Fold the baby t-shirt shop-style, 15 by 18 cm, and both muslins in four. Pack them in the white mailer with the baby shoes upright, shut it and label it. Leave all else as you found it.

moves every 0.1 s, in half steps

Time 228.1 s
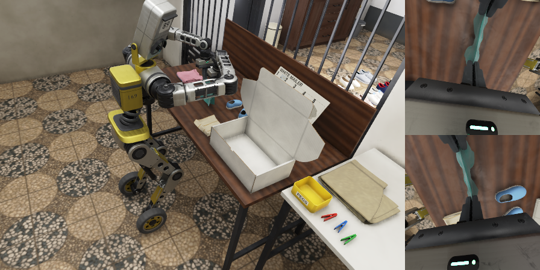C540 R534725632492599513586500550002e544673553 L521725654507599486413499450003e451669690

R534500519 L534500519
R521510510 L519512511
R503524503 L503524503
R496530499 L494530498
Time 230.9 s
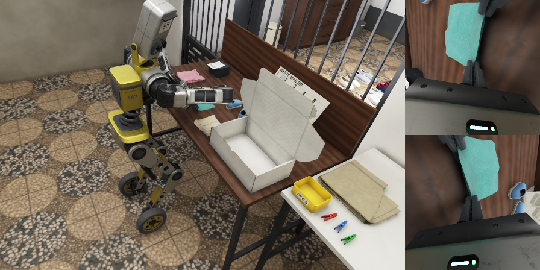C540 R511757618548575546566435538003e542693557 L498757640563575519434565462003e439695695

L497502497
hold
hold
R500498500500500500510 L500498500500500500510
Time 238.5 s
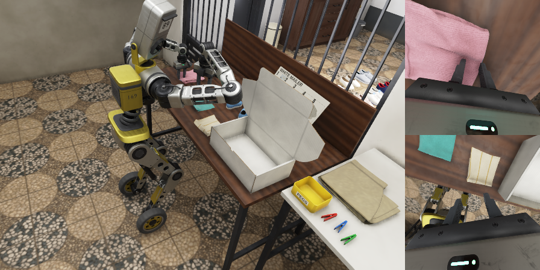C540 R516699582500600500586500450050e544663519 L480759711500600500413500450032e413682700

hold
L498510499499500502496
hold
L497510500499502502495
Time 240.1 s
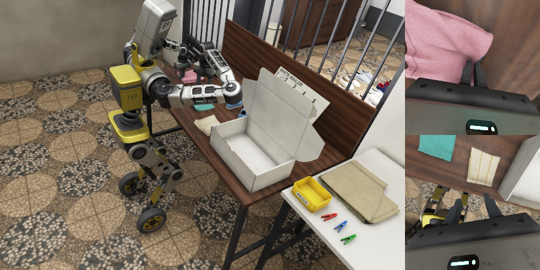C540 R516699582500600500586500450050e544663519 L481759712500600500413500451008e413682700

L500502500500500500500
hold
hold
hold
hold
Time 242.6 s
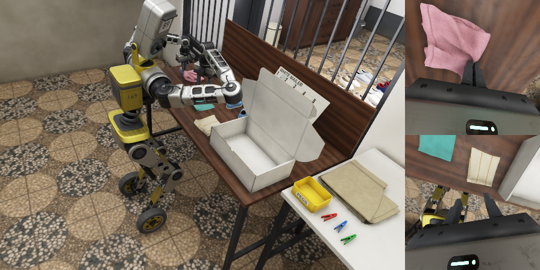C540 R516699582500600500586500450050e544663519 L484746713500600500413500450003e414679700

L515464507
L516464509
L516464509
L515464507e520482499
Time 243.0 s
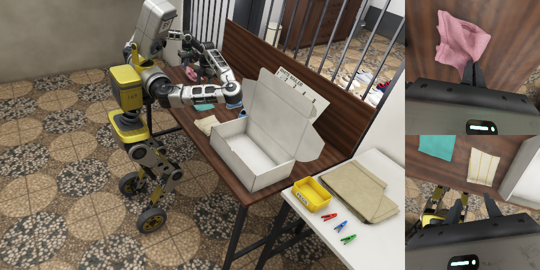C540 R516699582500600500586500450050e544663519 L488737715500600500413500451003e418676700

L513464509500498500500
L513464509
L515464507
L510462504
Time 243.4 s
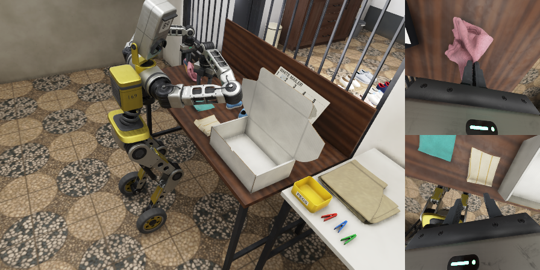C540 R516699582500600500586500450050e544663519 L490730717500600500414500450003e421673699

L505460497
L502460494
L502460494
L504460495
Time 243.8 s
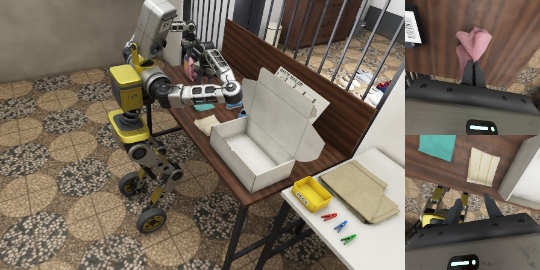C540 R516699582500600500586500450050e544663519 L492720716500600500414500450003e422670699

L504462495
L502460494
L502462494
L503478497e505484497
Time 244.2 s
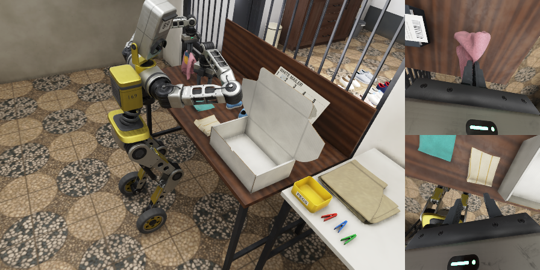C540 R516699582500600500586500450050e544663519 L492712715500600500413500450003e423668698

hold
L500500500
hold
hold
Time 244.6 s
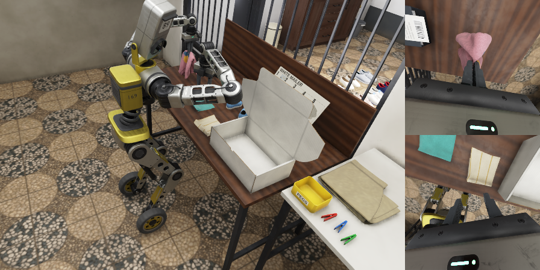C540 R516699582500600500586500450050e544663519 L493711715500600500414500450003e423666698

hold
hold
hold
hold
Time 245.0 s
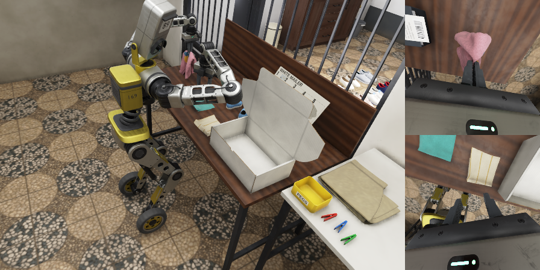C540 R516699582500600500586500450050e544663519 L493711715500600500413500450003e423666698

hold
hold
hold
hold
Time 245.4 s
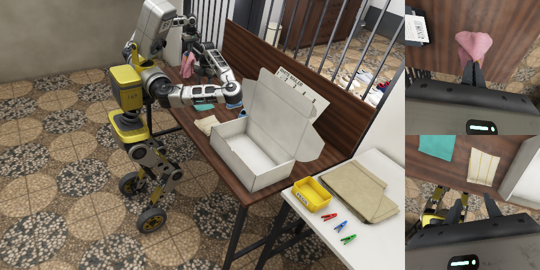C540 R516699582500600500586500450050e544663519 L493711715500600500413500450003e423666698

hold
hold
hold
hold
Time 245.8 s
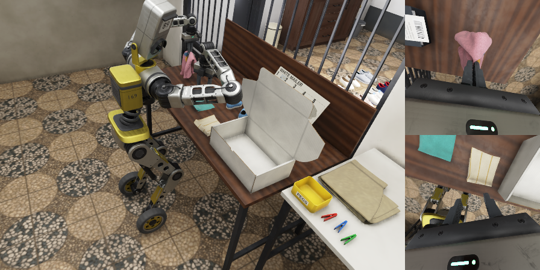C540 R516699582500600500586500450050e544663519 L493711715500600500414500450003e423666698

hold
hold
hold
hold
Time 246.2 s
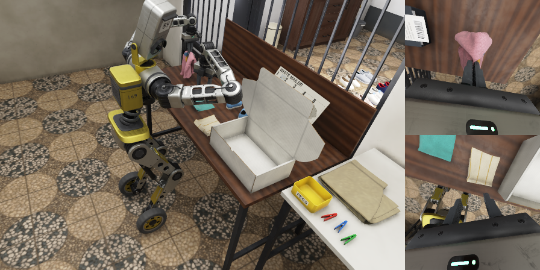C540 R516699582500600500586500450050e544663519 L493711715500600500413500450003e423666698

hold
hold
hold
hold
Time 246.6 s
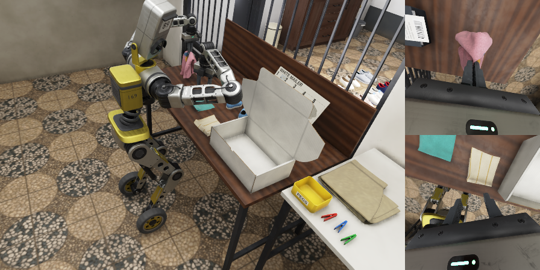C540 R516699582500600500586500450050e544663519 L493711715500600500413500450003e423666698

hold
L498488477501500498500
L498478456501500496500
L498472448501500496500
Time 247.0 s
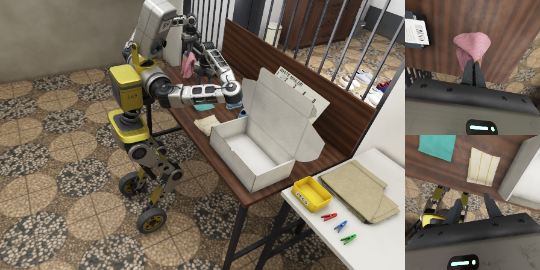C540 R516699582500600500586500450050e544663519 L493708710501600501413502450003e422666698

L496474449503500497500
L498474448503500497500
L498474448501500496500
L498472448502500494500
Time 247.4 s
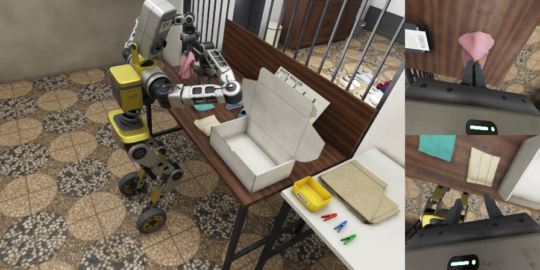C540 R516699582500600500586500450050e544663519 L492703700504600503414505450003e419664698

L496474449502500494500
L496474449501500496500
L499474449501500496500e502480494
L500474448503500497500
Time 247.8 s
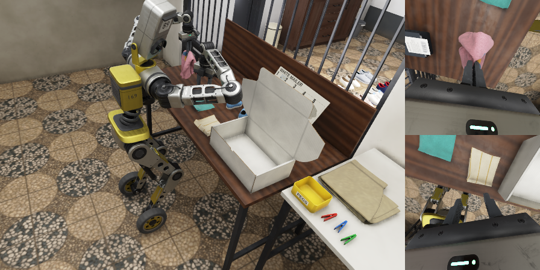C540 R516699582500600500586500450050e544663519 L492697688508600505414510450003e418661697

L498474448503500497500
L496474449501500496500
L499474449501500496500
L505476446501502496500
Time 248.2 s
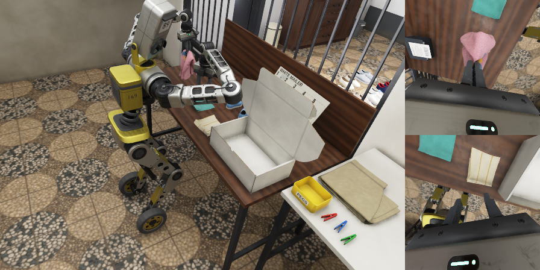C540 R516699582500600500586500450050e544663519 L491691676511599507414513450003e420658696

L509480444501502496500
L510482445501500496500
L510484445503500497500e525474487
L510482445503500497500e524470484
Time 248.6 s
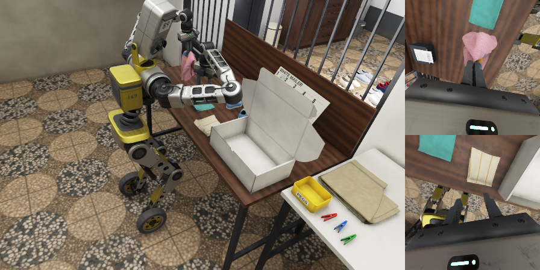C540 R516699582500600500586500450050e544663519 L493687664514599508414517451003e425653693

L512482444501500496500
L513482445501500496500
L510482445501500496500
L510482445501500496500
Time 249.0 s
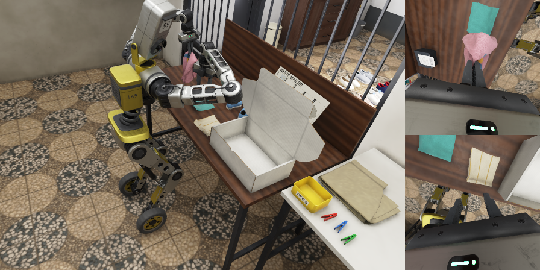C540 R516699582500600500586500450050e544663519 L496683652517598510415520451003e431647690

L512482444501500496500
L512482444503500497500
L510482445503500497500e526468470
L512482447502500494500
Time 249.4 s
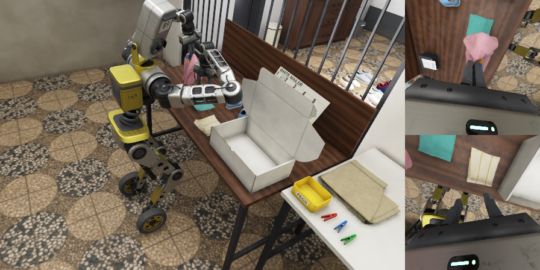C540 R516699582500600500586500450050e544663519 L498679640520597512416523451003e438641684

L510482448
L506490468
hold
hold
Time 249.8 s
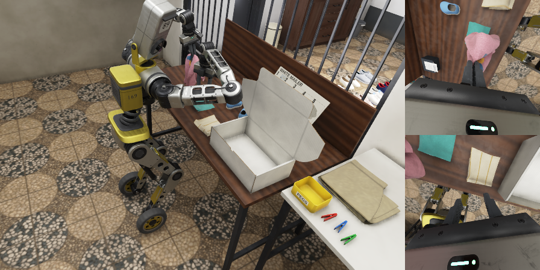C540 R516699582500600500586500450050e544663519 L500677632522597513416525452003e442638680

hold
L500500500501500498500
hold
B499500498
